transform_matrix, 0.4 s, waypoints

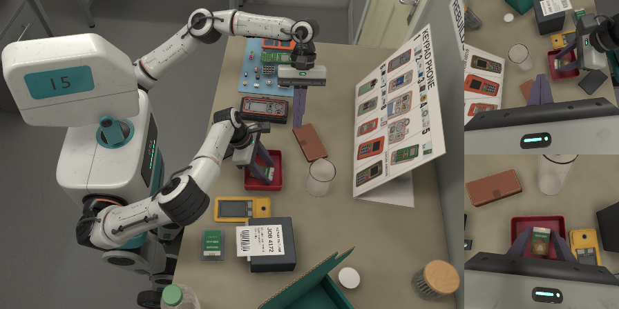R 486 4 24, 46 -10 -88, -21 -98 0, 57. L 568 87 161, -2 -53 -85, -100 5 -1, 0. Base. Camera 418 -576 1053, -4 53 -85, 100 2 -3
right matrix: 0.866 -0.206 0.456 0.486 -0.182 -0.979 -0.097 0.004 0.466 0.001 -0.885 0.024; gripper: 0.057
left matrix: -0.045 -0.999 -0.021 0.568 -0.844 0.050 -0.534 0.087 0.534 -0.006 -0.845 0.161; gripper: 0.000
base: 0.000 0.000 0.000

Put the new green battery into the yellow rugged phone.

right matrix: 0.855 -0.264 0.446 0.467 -0.235 -0.964 -0.121 -0.012 0.463 -0.001 -0.887 0.073; gripper: 0.061
left gripper: 0.005
